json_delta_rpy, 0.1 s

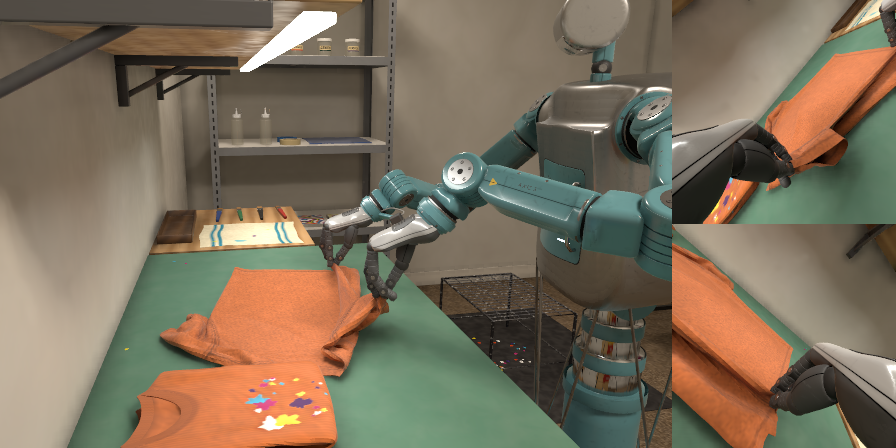R 620 -84 33, 24 0 -97, 97 -1 24, 0, tips 15 40 125, 22 51 126, 4 45 123. L 532 280 96, 7 -1 -100, -99 8 -7, 0, tips 16 -51 123, 20 -65 125, 5 -39 121. Base. Camera 628 1109 414, -1 -97 -24, -100 1 0

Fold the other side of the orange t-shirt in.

{"right": {"position": {"x": -3.1, "y": 0.0, "z": 2.0}, "rotation": {"roll": 0.0, "pitch": 0.5, "yaw": 0.0}}, "left": {"position": {"x": -5.1, "y": 1.1, "z": 0.0}, "rotation": {"roll": 0.0, "pitch": 0.5, "yaw": -0.5}}}
